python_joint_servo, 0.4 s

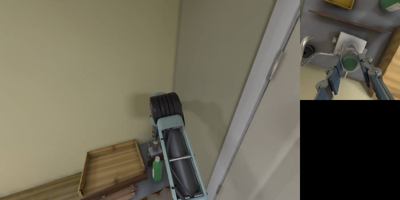R joints -9 41 -17 78 12 63 122, 613 -21 187, 0 0 -100, -74 67 0, 37. Torso joints 443. Base. Camera 12 121 741, 91 -14 -38, -15 -99 0
arm.servo_j([-0.149, 0.712, -0.296, 1.354, 0.214, 1.104, 2.135])
arm.gripper.move(0.037)
torso.move(0.443)
base.move(0.000, 0.000, 0.000)

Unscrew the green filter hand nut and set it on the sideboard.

arm.servo_j([-0.240, 0.731, -0.442, 1.361, 0.319, 1.112, 2.800])
